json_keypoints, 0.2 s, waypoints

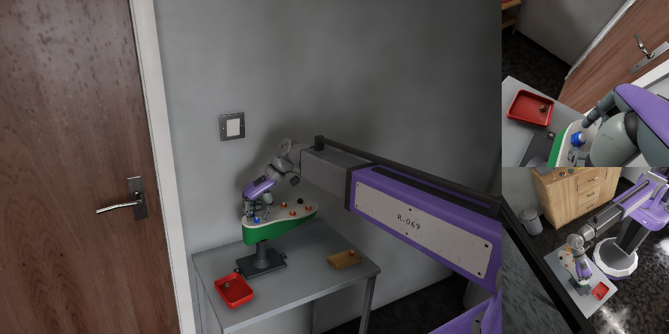R 707 118 212, 1 -2 -100, 25 97 -1, 14, tips 15 24 121, 15 71 123, 7 36 86, -9 31 78, -18 32 70. Base. Camera -52 488 755, 83 -39 -41, -43 -90 -2
{"arm": {"points": [705.4, 119.6, 331.7, 702.6, 101.1, 211.9, 711.0, 134.1, 211.5], "thumb": [15.4, 24.4, 121.5], "index": [14.8, 71.0, 122.6], "middle": [6.7, 35.9, 86.2], "ring": [-8.6, 31.1, 78.4], "little": [-18.2, 32.1, 70.0]}, "base": [0.0, 0.0, 0.000]}

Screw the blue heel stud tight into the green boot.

{"arm": {"points": [706.7, 117.3, 329.7, 711.6, 101.0, 209.8, 702.8, 133.4, 209.7], "thumb": [15.5, 24.1, 121.5], "index": [15.7, 70.9, 122.7], "middle": [6.7, 36.0, 86.4], "ring": [-8.5, 30.7, 77.2], "little": [-18.0, 32.3, 70.1]}, "base": [-0.2, 0.1, 0.000]}
